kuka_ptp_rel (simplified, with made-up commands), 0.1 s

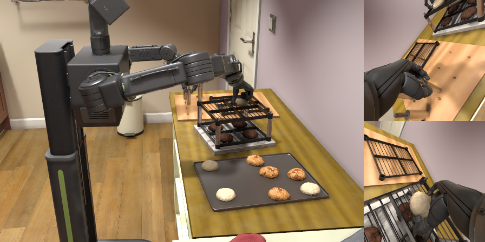R joints 105 2 -109 77 84 -46 44, 563 135 980, 0 0 -100, 78 63 -1, 35, tips 13 7 93, 12 71 93, 5 37 55, -8 35 49, -18 34 45. L joints 116 115 -114 127 81 -59 1, 363 424 941, 0 0 -100, -97 23 0, 17, tips 13 -24 104, 20 -54 105, 5 -53 105, -9 -33 55, -18 -33 50. Torso joints 689. Camera 319 -1362 1551, 0 92 -39, 100 -1 -1

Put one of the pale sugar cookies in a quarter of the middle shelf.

R: PTP_REL {A1 0.10, A2 0.03, A3 0.16, A4 -0.06, A5 0.17, A6 -0.16, A7 -0.18}
R: GRIP(37.4)
R: SET_thumb({thumb_x -1.2, thumb_y -0.3, thumb_z 1.3})
R: SET_index({index_x -0.2, index_y 0.6, index_z 2.3})
L: GRIP(9.1)
L: SET_thumb({thumb_x 0.0, thumb_y -1.2, thumb_z 0.0})
